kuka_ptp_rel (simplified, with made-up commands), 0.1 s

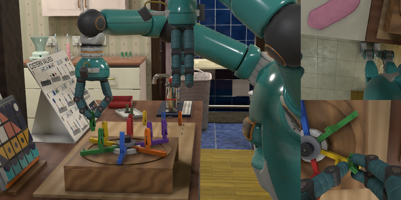R joints 140 35 -95 61 120 -91 57, 578 -4 176, 2 2 -100, 100 -6 2, 2, tips 0 -11 145, 12 9 147, -12 7 146. L joints 169 94 -97 108 -48 116 -35, 345 296 324, 0 0 -100, 0 -100 0, 126, tips 0 75 145, 12 -74 147, -12 -74 147. Torso joints 393. Base. Camera 353 1223 466, 6 -98 -20, -100 -6 -2

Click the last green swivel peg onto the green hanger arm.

R: PTP_REL {A1 0.56, A2 -4.37, A3 -1.48, A4 -5.05, A5 1.31, A6 0.10, A7 1.87}
R: GRIP(0.0)
R: SET_thumb({thumb_x 0.0, thumb_y 1.1, thumb_z -1.1})
L: PTP_REL {A1 0.09, A2 -0.04, A3 0.04, A4 -0.06, A5 0.04, A6 0.08, A7 0.04}
